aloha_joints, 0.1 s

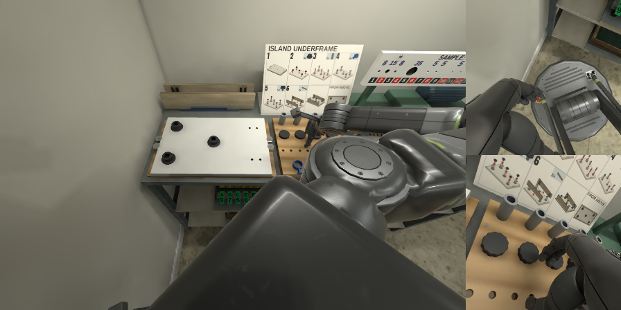R joints 82 129 -113 130 32 -57 92, 143 -584 901, 1 0 -100, 39 -92 0, 56, tips 15 11 125, 24 83 125, 6 82 125, -10 40 66, -22 39 60. L joints -34 10 -4 140 22 -102 28, 100 145 789, -61 -35 -71, -75 -2 66, 96, tips 15 12 123, 21 -106 124, 4 -106 125, -13 -107 122, -28 -104 102. Torso joints 335. Base. Head -46 54. Camera 44 -55 1416, 40 -42 -81, -72 -69 1
[-0.597, 0.174, -0.066, 2.438, 0.389, -1.787, 0.493, 1.00, 0.015, 0.012, 0.123, 0.021, -0.106, 0.124, 0.004, -0.106, 0.125, -0.013, -0.107, 0.122, -0.028, -0.104, 0.102, 1.424, 2.257, -1.976, 2.266, 0.554, -0.994, 1.611, 0.58, 0.015, 0.011, 0.125, 0.024, 0.083, 0.125, 0.006, 0.082, 0.125, -0.010, 0.040, 0.066, -0.022, 0.039, 0.060, 0.335, 0.000, 0.000, 0.000, -0.803, 0.942]

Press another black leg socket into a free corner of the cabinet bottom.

[-0.597, 0.174, -0.067, 2.436, 0.388, -1.785, 0.492, 1.00, 0.015, 0.012, 0.123, 0.021, -0.106, 0.124, 0.004, -0.106, 0.125, -0.013, -0.107, 0.122, -0.028, -0.104, 0.102, 1.381, 2.391, -1.986, 2.166, 0.593, -0.820, 1.499, 0.58, 0.015, 0.012, 0.125, 0.024, 0.082, 0.126, 0.006, 0.082, 0.125, -0.010, 0.040, 0.067, -0.021, 0.039, 0.059, 0.335, 0.000, 0.000, 0.000, -0.801, 0.939]
